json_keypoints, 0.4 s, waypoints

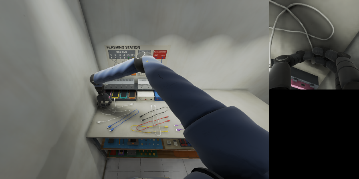R 806 201 3, 0 0 -100, -23 97 0, 0, tips 0 -13 159, 15 5 159, -15 12 160. Base. Camera 143 -14 764, 75 -12 -65, -15 -99 0
{"arm": {"points": [806.3, 200.3, 122.7, 808.4, 190.8, 2.7, 803.7, 210.3, 2.7], "thumb": [0.0, -13.5, 158.6], "index": [15.2, 5.1, 159.4], "middle": [-15.2, 12.2, 160.3]}, "base": [0.0, 0.0, 0.000]}

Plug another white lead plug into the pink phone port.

{"arm": {"points": [810.3, 198.9, 152.8, 812.1, 191.9, 32.6, 808.8, 211.7, 33.1], "thumb": [0.0, -10.6, 157.3], "index": [15.2, 3.9, 158.7], "middle": [-15.2, 8.3, 159.0]}}
